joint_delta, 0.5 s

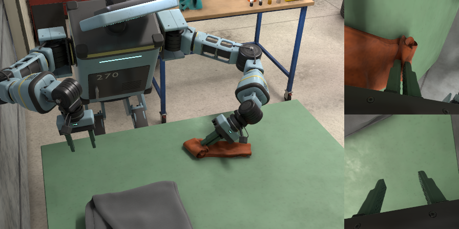R joints 129 39 -82 86 99 -98 -123, 574 -216 174, 2 11 -99, -15 -98 -11, 58. L joints 108 58 -89 86 139 -65 4, 532 232 35, -8 -81 -59, -7 -58 81, 6. Torso joints 351. Base. Camera 1702 -267 1091, -77 24 -59, 30 95 0

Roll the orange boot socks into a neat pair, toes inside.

L485493510477520481469499 B500500500
